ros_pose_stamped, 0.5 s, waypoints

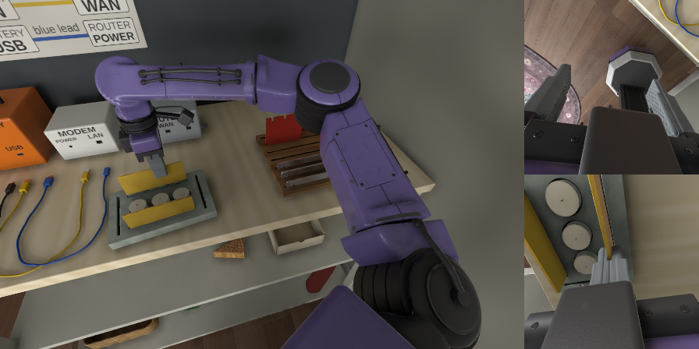R 570 -152 78, 0 0 -100, 94 -34 0, 3. L 511 297 264, 0 0 -100, 0 -100 0, 94. Base. Head -42 46. Camera 110 -54 486, 52 -47 -72, -67 -74 0
right_pose: {position: {x: 0.5704, y: -0.1521, z: 0.0783}, orientation: {x: -0.818, y: -0.575, z: -0.001, w: 0.001}}
right_gripper: {position: 0.0033}
left_pose: {position: {x: 0.5109, y: 0.2973, z: 0.2642}, orientation: {x: -1.000, y: 0.000, z: 0.000, w: 0.000}}
left_gripper: {position: 0.0940}
base: {forward: 0.0000, left: 0.0000, turn_left: 0.000}
head: {pan: -0.733, tilt: 0.802}

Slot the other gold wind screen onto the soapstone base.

right_pose: {position: {x: 0.5701, y: -0.1529, z: 0.0703}, orientation: {x: -0.819, y: -0.574, z: -0.001, w: 0.000}}
right_gripper: {position: 0.0003}
base: {forward: -0.0001, left: 0.0000, turn_left: 0.000}
head: {pan: -0.732, tilt: 0.802}
